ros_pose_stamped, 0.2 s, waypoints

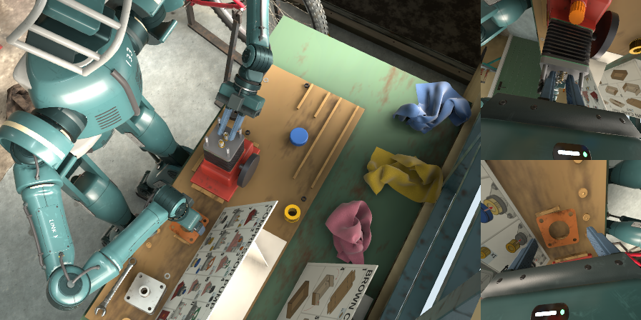R 346 -123 65, 2 14 -99, -99 11 -1, 96. L 353 98 198, -1 -74 -67, 100 -2 0, 21. Base. Camera 750 -527 1696, -20 35 -91, 87 48 -1
right_pose: {position: {x: 0.3460, y: -0.1228, z: 0.0650}, orientation: {x: -0.667, y: 0.742, z: 0.044, w: 0.054}}
right_gripper: {position: 0.0959}
left_pose: {position: {x: 0.3527, y: 0.0978, z: 0.1980}, orientation: {x: 0.651, y: 0.642, z: -0.290, w: 0.284}}
left_gripper: {position: 0.0211}
base: {forward: 0.0000, left: 0.0000, turn_left: 0.000}

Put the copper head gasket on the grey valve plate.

right_pose: {position: {x: 0.3495, y: -0.1206, z: 0.0480}, orientation: {x: -0.667, y: 0.742, z: 0.044, w: 0.054}}
left_pose: {position: {x: 0.3525, y: 0.1049, z: 0.2150}, orientation: {x: 0.651, y: 0.642, z: -0.290, w: 0.283}}
base: {forward: -0.0001, left: 0.0000, turn_left: 0.000}
